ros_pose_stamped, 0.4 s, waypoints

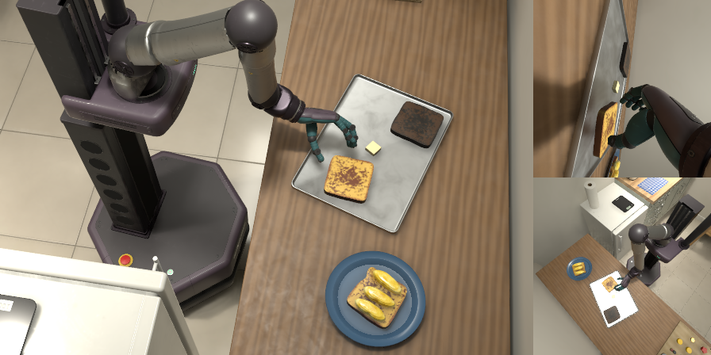R 534 31 875, 55 -55 -63, 74 67 6, 69, tips 15 5 125, 22 89 125, 4 89 125, -13 90 122, -26 88 110. Base. Camera 629 -867 2355, -14 46 -88, 96 27 -2
pose: {position: {x: 0.5337, y: 0.0313, z: 0.8752}, orientation: {x: 0.375, y: 0.820, z: -0.150, w: 0.404}}
gripper: {position: 0.0694}
thumb: {thumb_x: 0.0146, thumb_y: 0.0045, thumb_z: 0.1247}
index: {index_x: 0.0215, index_y: 0.0890, index_z: 0.1252}
middle: {middle_x: 0.0036, middle_y: 0.0890, middle_z: 0.1253}
ring: {ring_x: -0.0130, ring_y: 0.0895, ring_z: 0.1219}
little: {little_x: -0.0264, little_y: 0.0876, little_z: 0.1096}
base: {forward: 0.0000, left: 0.0000, turn_left: 0.000}

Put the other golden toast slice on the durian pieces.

pose: {position: {x: 0.5325, y: 0.0354, z: 0.8725}, orientation: {x: 0.378, y: 0.820, z: -0.152, w: 0.402}}
gripper: {position: 0.0697}
thumb: {thumb_x: 0.0147, thumb_y: 0.0042, thumb_z: 0.1247}
index: {index_x: 0.0215, index_y: 0.0891, index_z: 0.1252}
middle: {middle_x: 0.0037, middle_y: 0.0892, middle_z: 0.1253}
ring: {ring_x: -0.0129, ring_y: 0.0897, ring_z: 0.1219}
little: {little_x: -0.0274, little_y: 0.0916, little_z: 0.1086}
base: {forward: 0.0000, left: 0.0001, turn_left: 0.000}
